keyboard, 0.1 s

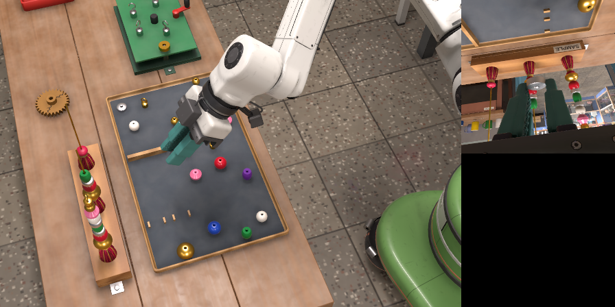R -104 917 630, -60 77 -23, 37 0 -93, 21. Base. Camera 1095, 0 83 56, 100 0 0

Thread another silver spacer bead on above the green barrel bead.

> a18 r14 s2 e1 x3
